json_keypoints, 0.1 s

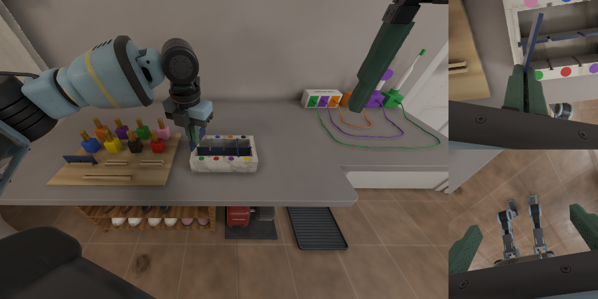R 422 -100 329, 0 0 -100, 0 -100 0, 110. L 541 248 103, 6 1 -100, 0 -100 -1, 3. Base. Camera 220 30 405, 69 27 -67, 36 -93 0
{"right": {"points": [422.3, -99.7, 449.0, 422.3, -34.7, 328.9, 422.4, -164.7, 329.0]}, "left": {"points": [534.1, 246.7, 223.1, 541.1, 237.1, 103.2, 541.1, 259.7, 103.5]}, "base": [0.0, 0.0, 0.000]}

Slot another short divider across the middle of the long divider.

{"right": {"points": [422.4, -99.7, 448.6, 422.3, -34.7, 328.6, 422.4, -164.7, 328.6]}, "left": {"points": [548.7, 208.1, 221.0, 558.4, 200.6, 101.2, 555.1, 220.3, 101.4]}, "base": [-0.1, 0.0, 0.000]}
